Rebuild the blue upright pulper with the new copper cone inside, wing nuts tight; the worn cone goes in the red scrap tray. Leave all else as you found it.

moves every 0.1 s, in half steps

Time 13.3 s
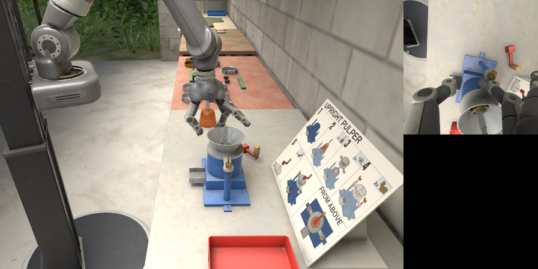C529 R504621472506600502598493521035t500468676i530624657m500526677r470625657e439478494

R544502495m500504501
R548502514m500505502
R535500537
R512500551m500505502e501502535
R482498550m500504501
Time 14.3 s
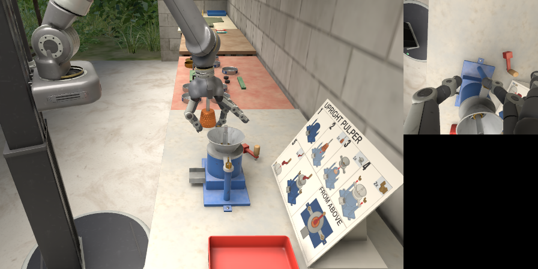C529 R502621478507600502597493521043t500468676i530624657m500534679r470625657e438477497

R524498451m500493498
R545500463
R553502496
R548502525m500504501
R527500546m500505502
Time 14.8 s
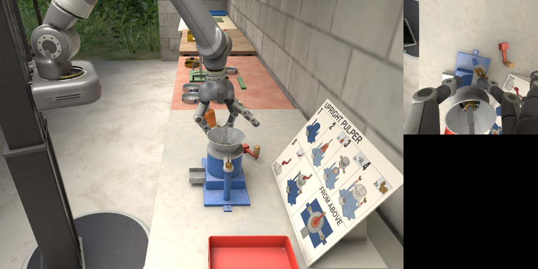C529 R512621473506600502598494521033t500468676i530624657m500524676r470624657e443481496

R502500552m500506502
R474500544m500506502
R454500527m500503501
R449498499
R458498471
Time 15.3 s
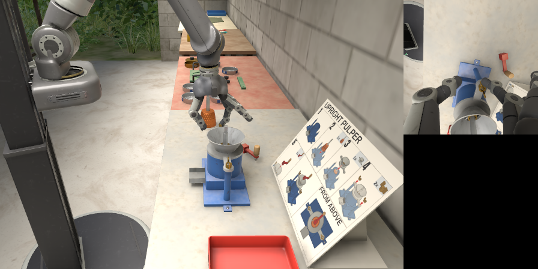C529 R505621481507600501598493521043t500468676i530624657m500535679r470625657e438477499

R479500452m500495499
R505500448m500493498
R533500456m500494499
R551502474m500499500
R554502504
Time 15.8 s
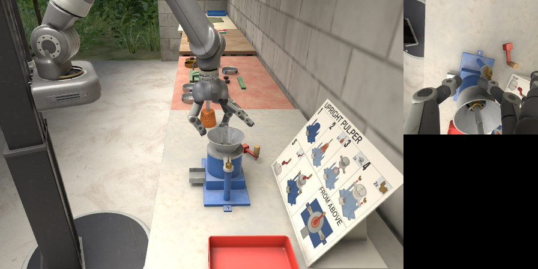C529 R507621471507600502597493521033t500468676i530624657m500524677r470624657e441479494

R542502533m500505501
R517500549m500506501
R491498553m500506501
R466498540m500505501
R451500517
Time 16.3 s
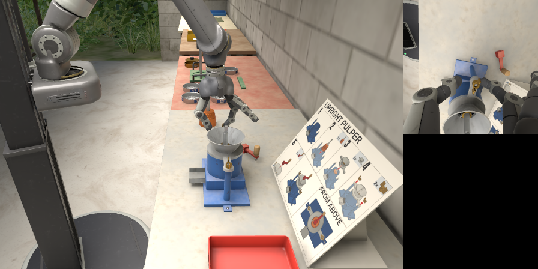C529 R509621481506600501598494521041t500468676i530624657m500533678r470625657e441479499

R452498488
R464498465m500496500
R487500452m500494499
R512500446m500492499
R539500457m500493499
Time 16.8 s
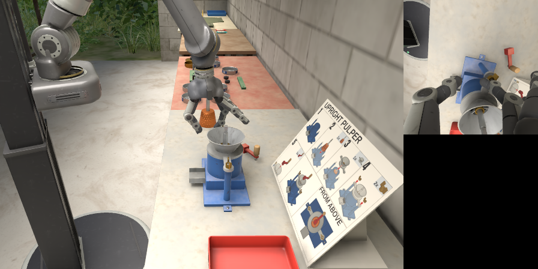C529 R503620474507600502597493522036t500468676i530624657m500528678r470625657e438477495

R553502483
R552502517m500503501
R536502541m500505501
R509500550m500506501
R482500550m500506501
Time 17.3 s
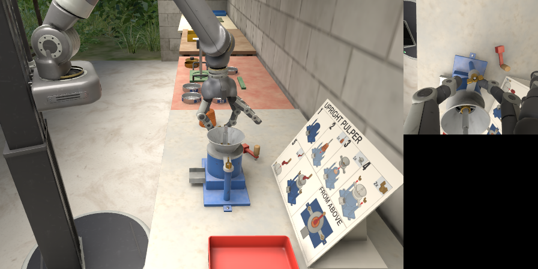C529 R513621477506600501598494521036t500468676i530624657m500527678r470625657e443481497

R460498533m500505500
R448498508
R454498479m500498499
R470500459m500495499e490492487
R497500451m500493499
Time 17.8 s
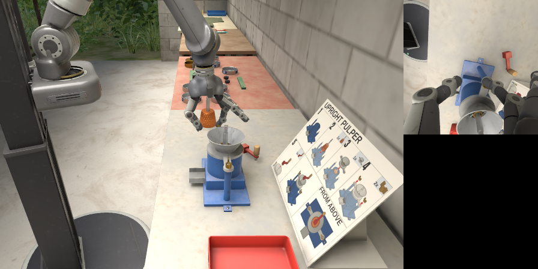C529 R502620478507600502597493522044t500468676i530624657m500536679r470625657e437476497

R523500445m500492499
R545502463m500494499
R553502494m500499500
R542500529m500501500
R524498545
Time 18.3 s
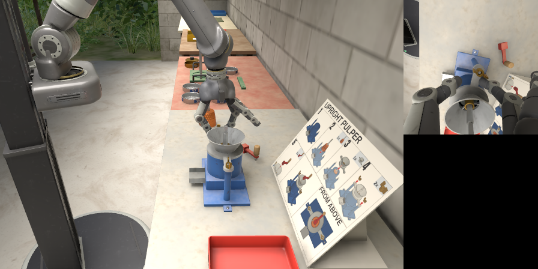C529 R512621474506600502598494521037t500468676i530624657m500528677r470624657e443481496

R502500541
R487500531
R483498518
R487498506
R505500490
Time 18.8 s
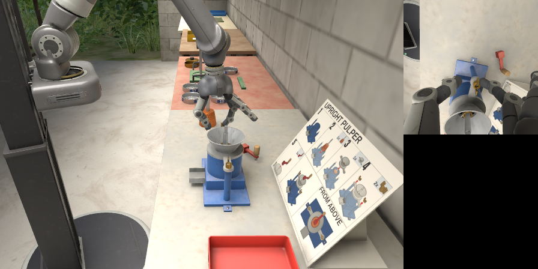C529 R510620481506600501598493521038t500468676i530624657m500529678r470624657e441479500

R522498476t500505500m500496500
R528498470
R525498473t500505500
R514498485t500505500m500496501
Rt500505500m500496501
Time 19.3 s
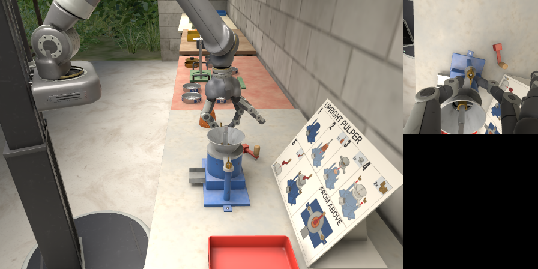C529 R516620475506600502598494521028t500474676i530624657m500525678r470624657e444482497

Rt500505500m500496500
Rt500505500m500494500
Rt500505500m500494500
Rt500505500m500495500
Rt500505500m500494500
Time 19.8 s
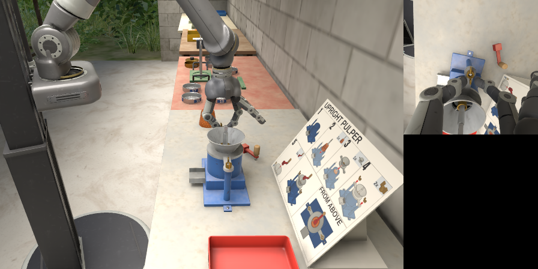C529 R516620475506600502598494521014t500481676i530624657m500518678r470624657e444482497

Rt500505500m500494500
Rt500505500m500494500
Rt500505500m500494500
Rt500505500m500494500
Rt500501500m500497499
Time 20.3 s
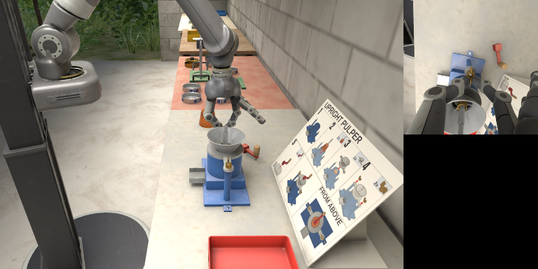C529 R516620475506600502598493521001t500487676i530624657m500511679r470624657e444482497

Rt500506497i500496503m500490495r500496503
Rt500511494i500493506m500482490r500493506
Rt500514493i500492506m500478488r500492506
Rt500513494i500492506m500479490r500492506
Rt500513494i500492506m500479490r500492506
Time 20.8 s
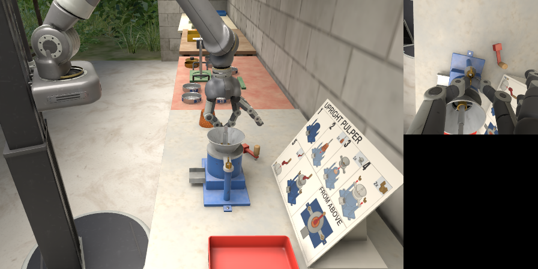C529 R516620475506600502598494521000t500488675i530616664m500509678r470616664e444482497

Ri500492505r500492505
R500498500500494500500i500492505r500492505
R502496499500488500500i500492505r500492505
R502494499500486500500i500492505r500492505
R502494499500488500500i500492504r500492504
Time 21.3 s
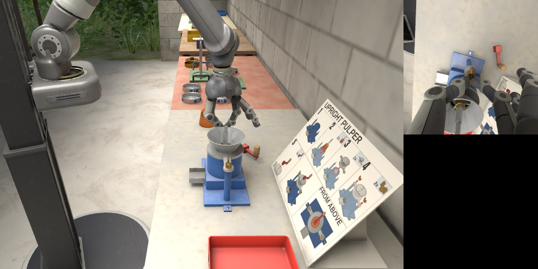C529 R516619475506600502596494528000t500488675i530604671m500509678r470604671e444482496

R500486500i500491504r500491504
R497472497
R491450486500504500500
R485434471500512500500
R472442450500520500500
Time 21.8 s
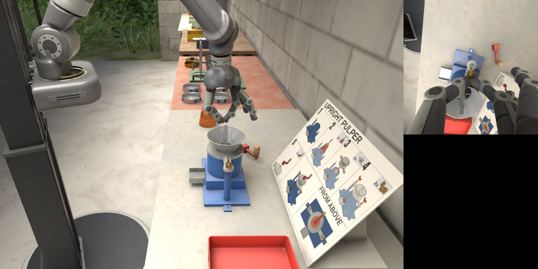C529 R514609471507600502596493526000t500488675i530596675m500509678r470596675e438477495

R461462428501526502500
R454484412501532502500
R449496405500536500500
R447500405500536500500
R447502405501536502500
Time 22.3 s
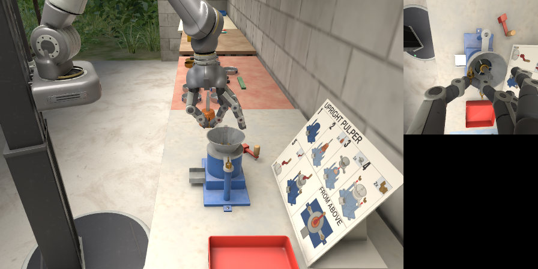C529 R501604448507600500600493496000t500488675i530596675m500509678r470596675e431473489

R447510405499536503500
R447524405498536501500
R448546407498534501500
R451566410500532500500
R459584423500528500500
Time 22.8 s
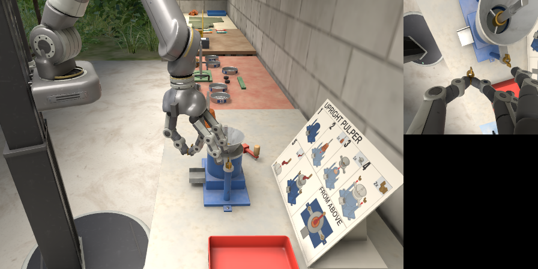C529 R487614422506600498593494463000t500488675i530595675m500509678r470596675e436477478

R470596442498522501500
R482600468498512501500e550554457
R492600488499506498500e546554460
R497598497e538552461
R498592501e532552461
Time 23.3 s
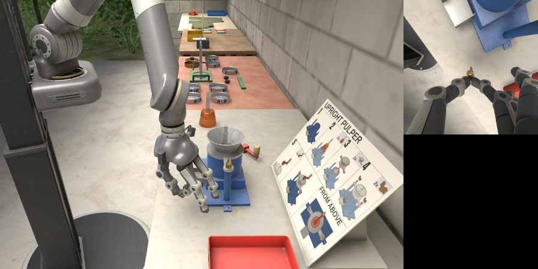C529 R482641413505600498588495452000t500488675i530595675m500509678r470595675e449492465

R501574504e523542468
R503552503e515532474
R503530501e508518485
R501514502t500509496i500499501m500485493r500499501e502508493
R501506502t500503499i500500501m500495498r500500501e501502496
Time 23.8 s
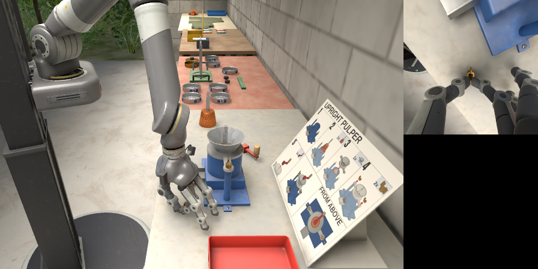C529 R482654413506600498588494453000t500488675i530595675m500509678r470595675e453500459

Rt500499500i500500499m500501500r500500499e499500498
Rt500498500i500500499m500502500r500500499
Rt500497500m500503500
Rt500495500i500503499m500505500r500503499
Rt500492500i500512494m500507500r500512494
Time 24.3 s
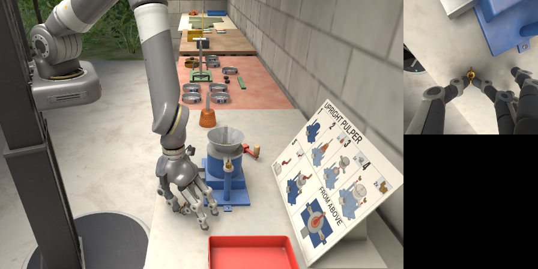C529 R482654413506600497588494453006t500484675i530596675m500513678r470596675e453500459

Rt500495500i500520489r500520489
Ri500517490m500503500r500517490
R500498500i500516489r500516489
R500488500i500511492r500511492
R500472500t500495500m500505500
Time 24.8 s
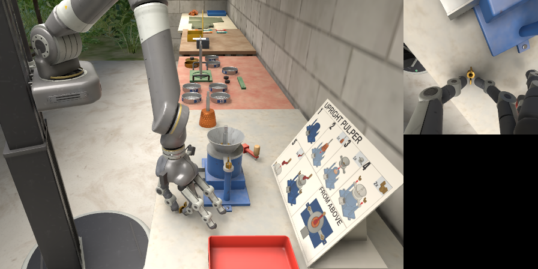C529 R482653413506600497588494453015t500480676i530620660m500518678r470620660e453500459

R500444500t500489500i500504497m500511500r500504497
R501420502
R503406501i500501499r500501499
R508400504501496502500
R521398512501490502500
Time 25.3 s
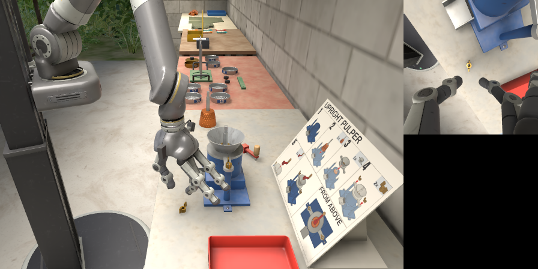C529 R483632414506600497588493454036t500469676i530624657m500529678r470624657e445487469

R539402524499482503500
R559418536500472500500
R574442544500466500500
R572468543501468502500
R559490536501474502500
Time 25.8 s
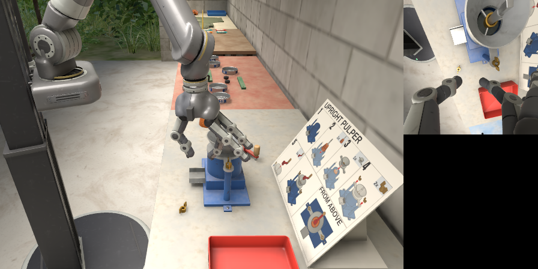C529 R499612423506600498597494478037t500469676i530625657m500529678r470625657e441480478

R536498522500484500500
R518500511499492498500
hold
hold
hold
hold
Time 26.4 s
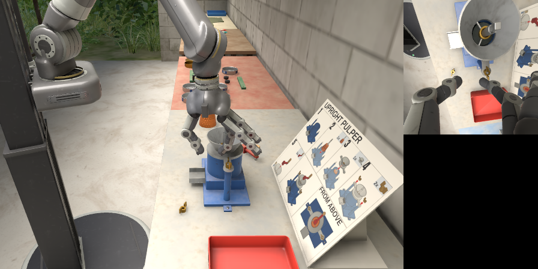C529 R504612426507600499599493485037t500469676i530625657m500529678r470625657e442481479

hold
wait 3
R500516500
R502536499502498499500
R503544501
R502538499500500500500
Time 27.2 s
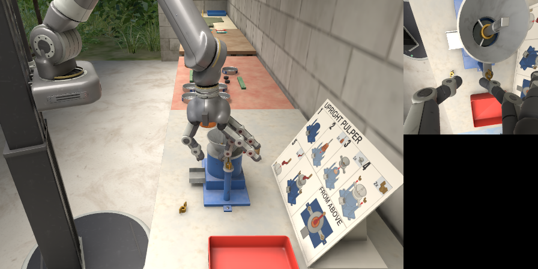C529 R504619426507600500599493486037t500469676i530625657m500529678r470625657e445484477

R501522489
R505506482
R516500476
R529500478
R544502493m500504501
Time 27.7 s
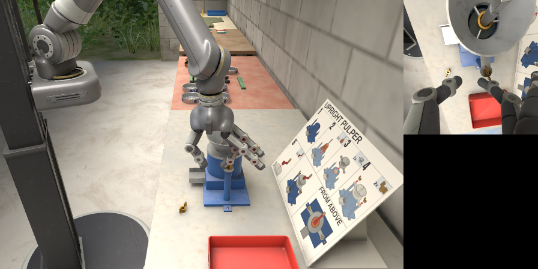C529 R507621422507600499599493486034t500469676i530625657m500526677r470625657e448488474

R548502512m500505501
R534500535m500506501
R514498550m500505501
R486498550m500504501
R463500537
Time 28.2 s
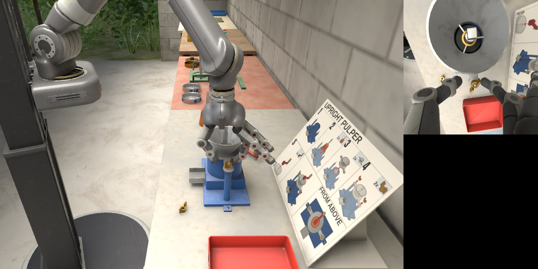C529 R513621430507600499599493486042t500469676i530625657m500534679r470625657e450489479

R450500509
R450498486m500496499
R465500463m500494499
R486500450m500492498
R514500443m500493499
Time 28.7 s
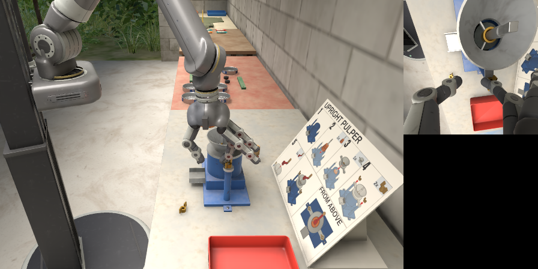C529 R504621427507600499599493487038t500469676i530625657m500530678r470625657e446485476

R538500459
R551502490m500503501
R552502517m500505501e528522516
R533500540m500506501e516508531
R510498551m500506501
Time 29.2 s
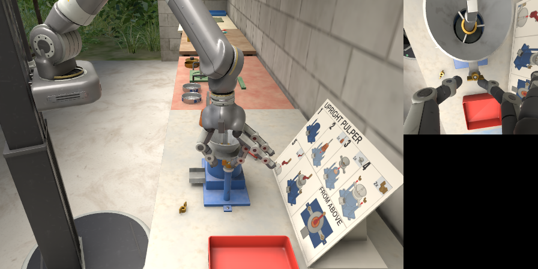C529 R514621425507600499599493486034t500469676i530625657m500526677r470625657e451490477

R481498548m500506501
R460498533m500503501
R452500507m500499500
R454500481m500496500
R470500459m500494499
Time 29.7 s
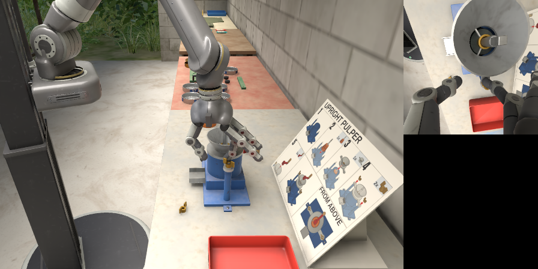C529 R505621431507600499599493486044t500469676i530625657m500536679r470625657e446485479

R492498446m500492499
R519500446m500494499
R541500464
R553502496
R551502522m500505501
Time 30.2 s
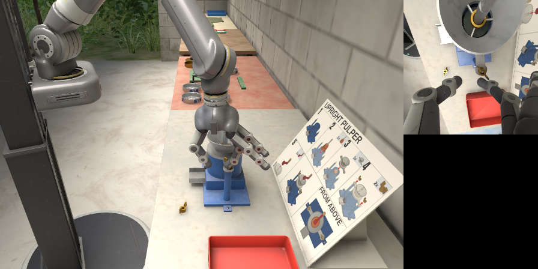C529 R511621422507600500599493486033t500469676i530625657m500524677r470625657e450489474

R528500542m500506501
R503498551m500506501
R477498547m500505501
R459500530
R450500501m500498500
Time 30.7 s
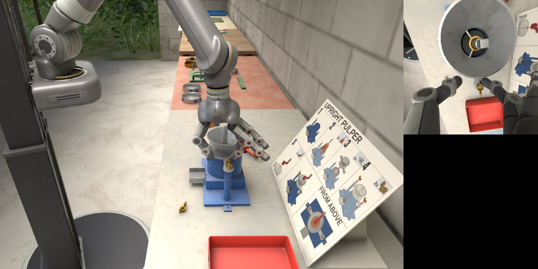C529 R510621432507600499599493486043t500469676i530625657m500535679r470625657e448486480

R455498476
R474498458m500493499
R497500442m500492498
R523500447m500493498
R546500471
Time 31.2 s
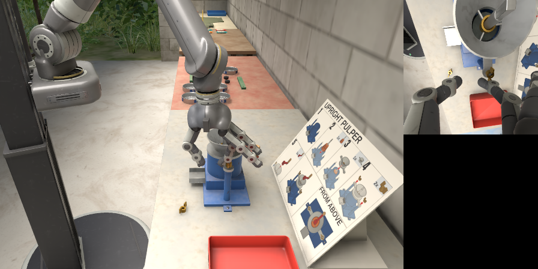C529 R506620422507600500599493486033t500469676i530625657m500525677r470625657e447487474

R553502502m500503501
R548502527m500505502
R524500545m500507502
R500498552m500507502
R474498544
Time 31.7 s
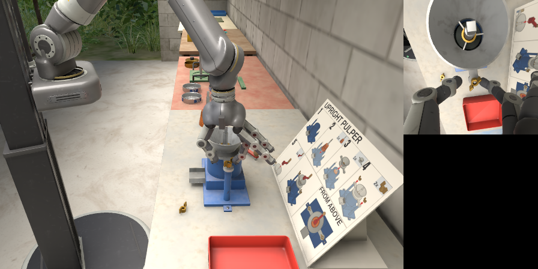C529 R514620429507600499599493486039t500469676i530625657m500531679r470625657e450489478

R455498524
R450500495
R458500471m500495499
R479500454m500494498e500504481
R501500441m500492498
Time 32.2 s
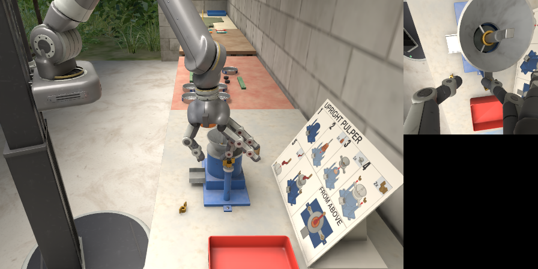C529 R504620430507600500599493487042t500469676i530625657m500534679r470625657e446485477

R529500453
R548502473
R550504505m500504501
R539500530
R518496538
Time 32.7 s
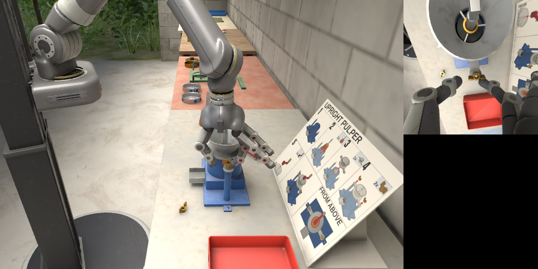C529 R514620425506600500599494486036t500469676i530625657m500528678r470625657e451490476

R500498534
R491500524
R491500511
R501498491
R513498473t500504500m500497500
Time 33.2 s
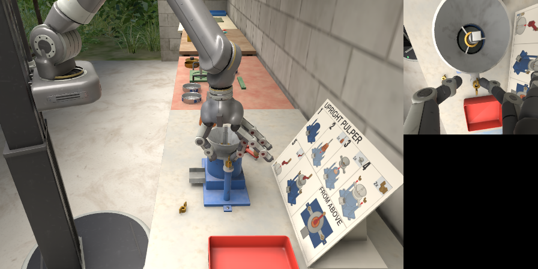C529 R513620429507600499599493486037t500469676i530625657m500529678r470625657e450489479

R516498464m500496500
R514498464t500504500
R508498479t500504500m500496500
Rt500504500m500496500
Rt500504500m500496500
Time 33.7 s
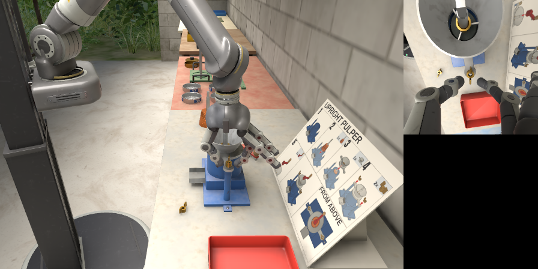C529 R516620422507600499599493486026t500474675i530625657m500523678r470625657e452492475

Rt500504500m500496500
Rt500504500m500496500
Rt500504500m500496500
Rt500504500m500496500
Rt500504500m500496500
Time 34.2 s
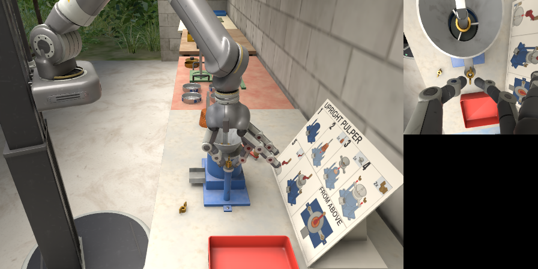C529 R516620422507600499599493486016t500479675i530625657m500518678r470625657e452492475

Rt500504500m500496500
Rt500504500m500496500
Rt500504500m500496500
Rt500504500m500496500
Rt500504500m500496500
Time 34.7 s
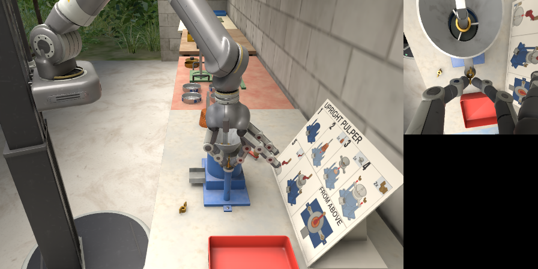C529 R516620422507600499599493486003t500485675i530625657m500512678r470625657e452492475

Rt500504500m500496500
Rt500501500m500498499
Rt500505497i500495504m500490495r500495504
Rt500511495i500493506m500482491r500493506
Rt500513494i500493506m500480490r500493506
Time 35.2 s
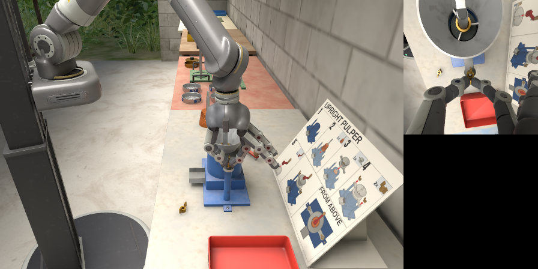C529 R516620422507600499599493486000t500487675i530620661m500509677r470620661e452492475

R500500500i500492506r500492506
R500500500500498500500i500492506r500492506
R502498499500492500500i500492506r500492506
R502494499500488500500i500492505r500492505
R502494499500488500500i500492505r500492505
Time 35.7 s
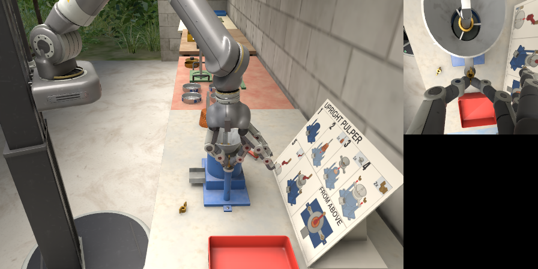C529 R517619422507600500599493492000t500488675i530608670m500509677r470608670e452491474

R500492500500488500500i500492505r500492505
R500484500i500492505r500492505
R494480495500498500500
R485484484500496500500
R468500466500490500500
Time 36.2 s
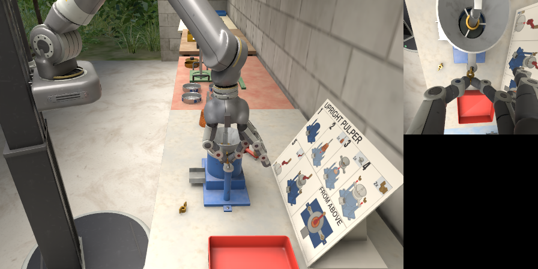C529 R514615420507600500600493499000t500488675i530599675m500509677r470599675e449489473

R449532445500482500500
R433564427502478499500
R426590418502474499500
R424602417500474500500
R431604427500476500500
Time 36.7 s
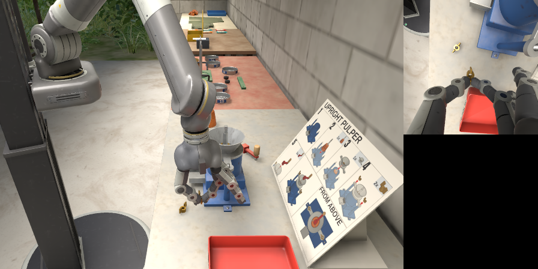C529 R496637399506600502597493522000t500488675i530599675m500509677r470599675e448496454

R445596444500482500500
R466580465497490499500
R484558482497494499500
R494530494
R498512501t500507497m500488495
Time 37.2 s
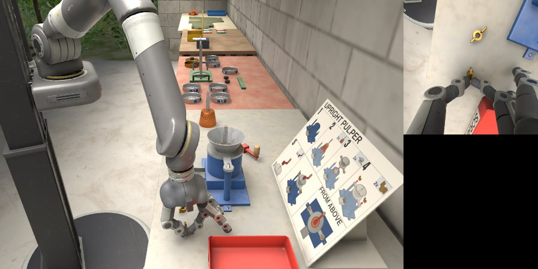C529 R489654392506600503595493529000t500488675i530599675m500509677r470599675e448508441

R501504502t500501499m500498499
R501504502t500499500m500501500
Rt500498500m500502500
R500500500t500497500m500503500
Rt500494500i500505497m500506500r500505497
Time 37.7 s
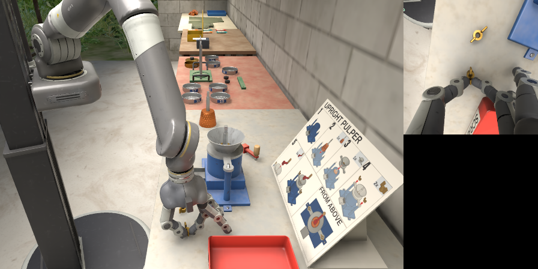C529 R489654392506600502595493529003t500485675i530599675m500512677r470599675e448508441

Rt500494500i500514492m500506500r500514492
Ri500519488r500519488
R500496500t500498501i500516488m500503501r500516488
R500486500i500510492r500510492
R501466502t500492501i500509492m500508501r500509492e497478518
